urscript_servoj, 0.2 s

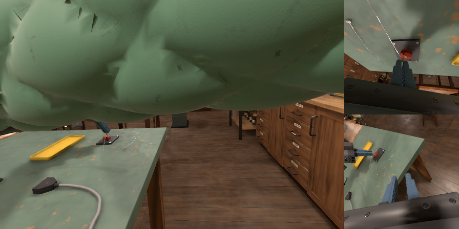R joints 110 16 -123 102 -137 37 115, 863 145 130, 65 41 -64, 24 -91 -33, 20. L joints 81 45 -86 61 110 -58 -47, 1043 407 55, 33 -47 -82, 82 58 0, 4. Torso joints 646. Camera 233 546 274, 86 -47 -22, -49 -87 -6
servoj([1.9258, 0.2752, -2.1519, 1.7764, -2.3936, 0.6513, 1.9997]) # right
rq_move(210) # right
servoj([1.4131, 0.7894, -1.4948, 1.0666, 1.9173, -1.0197, -0.8249]) # left
rq_move(247) # left
set_torso([0.646])

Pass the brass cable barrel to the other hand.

servoj([1.9243, 0.2788, -2.1507, 1.7774, -2.3926, 0.6489, 1.9985]) # right
servoj([1.4108, 0.7874, -1.4933, 1.0632, 1.9173, -1.0198, -0.8272]) # left
rq_move(255) # left
